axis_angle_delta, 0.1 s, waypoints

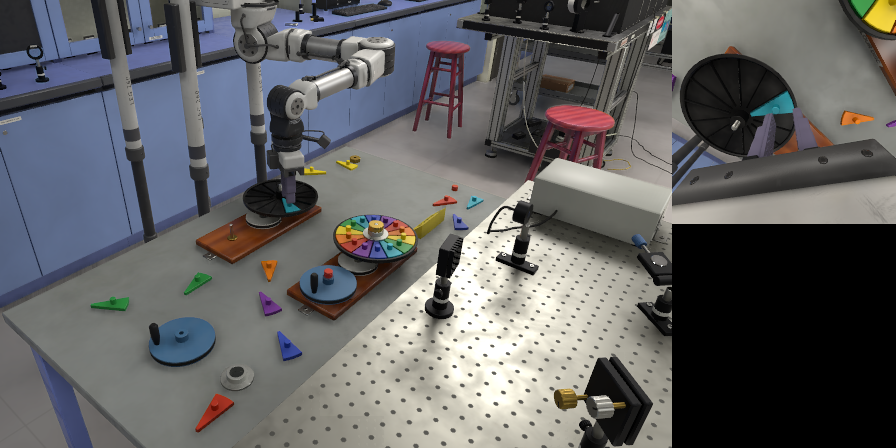R 541 -341 103, 0 0 -100, 73 -68 0, 26. Base. Camera 1122 -1283 693, -37 77 -52, 89 45 2

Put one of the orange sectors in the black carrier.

position: 0.2 -2.3 -0.5; rotation: 0.05 0.08 1.00 0.6; gripper: 2.5
base: 0.0 0.0 0.0
